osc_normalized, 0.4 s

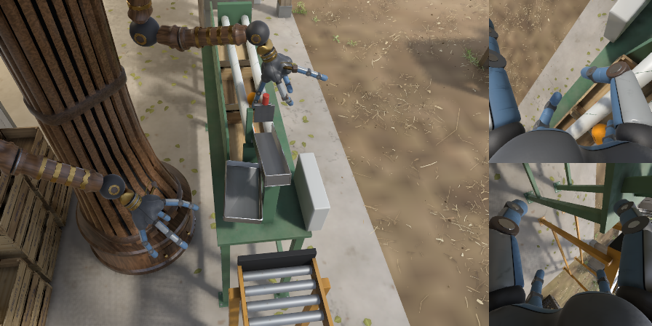R 497 -132 13, 59 28 -75, 80 -34 50, 195, tips 0 -110 179, 110 0 179, 0 109 179, -109 0 179. L 549 489 267, 46 20 -86, 56 -82 11, 63, tips 0 41 178, 146 0 158, 0 -41 179, -146 0 158. Camera 1063 -503 1221, -36 50 -78, 79 62 3

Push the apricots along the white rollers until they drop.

[0.000, 0.000, 0.000, 0.000, 0.000, 0.000, -1.00, 0.000, 0.000, 0.000, 0.000, 0.000, 0.000, 0.000, 0.000, 0.000, 0.000, 0.000, 0.000, -0.257, 0.254, -0.029, 0.064, 0.050, 0.052, 0.36, 0.000, 0.000, 0.000, 0.000, 0.000, 0.000, 0.000, 0.000, 0.000, 0.000, 0.000, 0.000]
